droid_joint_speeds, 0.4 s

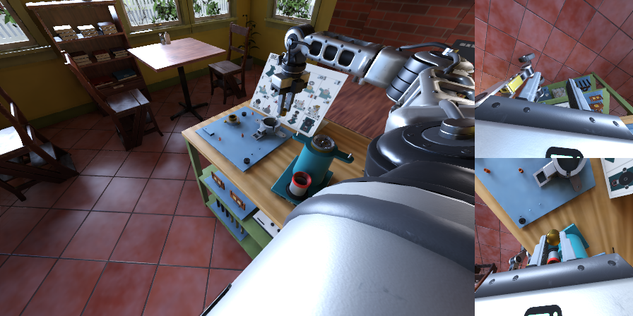R joints 68 82 -65 82 -93 93 -166, 396 -540 1012, 0 0 -100, -26 -97 0, 24. L joints 70 62 -69 124 -96 98 -60, 361 240 1002, -1 0 -100, 87 -50 -1, 52. Torso joints 468. Base. Head -42 47. Camera 102 -53 1341, 51 -46 -73, -67 -74 0

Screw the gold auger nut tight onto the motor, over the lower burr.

[0.00, -0.01, 0.00, -0.02, -0.01, 0.00, 0.00, 0.88, 0.00, -0.01, 0.00, -0.02, 0.00, 0.00, -0.01, 0.53, 0.000, -0.194, 0.000, 0.000, 0.00, 0.00]
